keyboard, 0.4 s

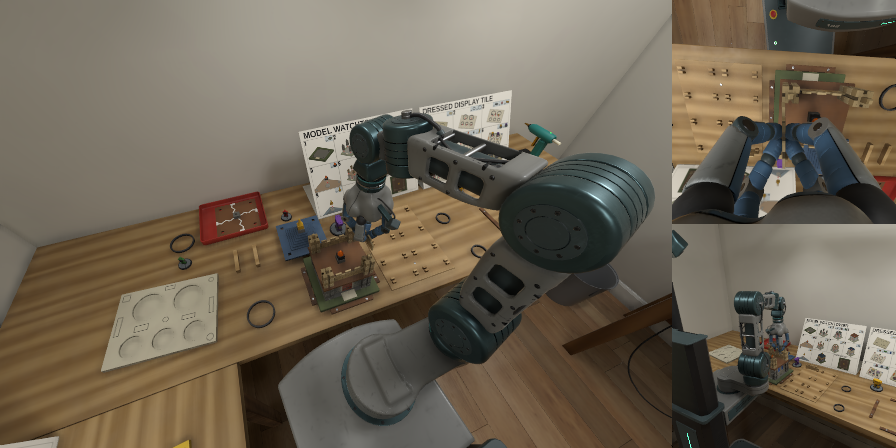R 71 513 406, 1 100 0, -93 1 36, 7, tips 0 -13 156, 12 0 157, 0 12 157, -13 0 157. Base. Camera 703, 0 76 65, 100 0 0

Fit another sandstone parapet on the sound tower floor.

> a5 f12 w1 e3 x7 middle -1 1 1
